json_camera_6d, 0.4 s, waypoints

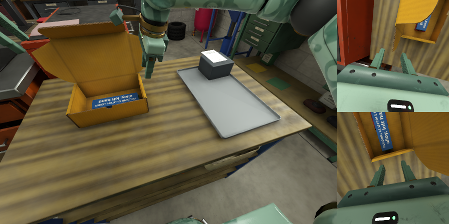R -73 -143 422, -26 52 81, -27 -85 45, 45. L -412 -194 350, 14 39 91, 27 87 -41, 45. Base. Head -16 50. Camera 378, 0 -64 -77
{"right": {"position": [-0.073, -0.143, 0.422], "rotation": [-0.926, 0.099, -0.364, -0.269, -0.851, 0.452], "gripper": 0.045}, "left": {"position": [-0.412, -0.194, 0.350], "rotation": [0.952, -0.306, -0.014, 0.273, 0.869, -0.412], "gripper": 0.045}, "base": [0.000, 0.000, 0.000], "head": [-0.279, 0.872]}

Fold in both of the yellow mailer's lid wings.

{"right": {"position": [-0.057, -0.233, 0.396], "rotation": [-0.926, 0.104, -0.363, -0.267, -0.859, 0.437], "gripper": 0.045}, "left": {"position": [-0.412, -0.193, 0.350], "rotation": [0.952, -0.306, -0.014, 0.273, 0.869, -0.412], "gripper": 0.045}, "base": [0.000, 0.000, 0.000], "head": [-0.277, 0.872]}
